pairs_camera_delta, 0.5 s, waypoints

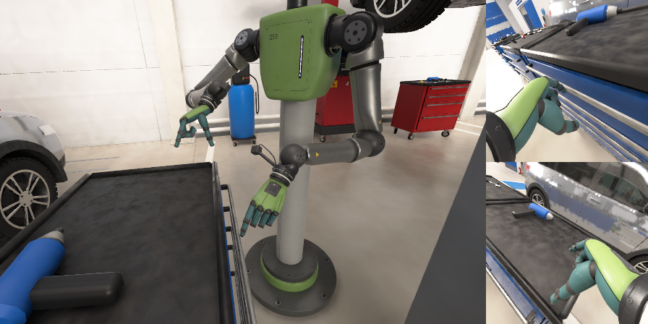R -159 -61 723, 8 100 -1, -86 6 -51, 72, tips 15 -13 123, 15 106 124, 7 44 74, -10 41 66, -21 39 60. L 20 169 605, -35 86 37, 39 -23 89, 45, tips 15 -9 124, 16 -94 124, 6 -44 74, -10 -40 66, -22 -39 59. Camera 1163, -4 -92 -40

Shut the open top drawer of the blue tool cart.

R: position x=+0 y=+0 z=+0 grip=+1 thumb thumb_x=+0 thumb_y=+0 thumb_z=+0 index index_x=+0 index_y=+1 index_z=+0 middle middle_x=+0 middle_y=+0 middle_z=+0 little little_x=+0 little_y=+0 little_z=+0 | L: position x=+57 y=-55 z=-16 rotation rx=+0.1 ry=+0.4 rz=+0.0 grip=+27 thumb thumb_x=+0 thumb_y=+21 thumb_z=-1 index index_x=-1 index_y=-12 index_z=-1 middle middle_x=+0 middle_y=+0 middle_z=+0 ring ring_x=+0 ring_y=+0 ring_z=+0 little little_x=+0 little_y=+0 little_z=+0
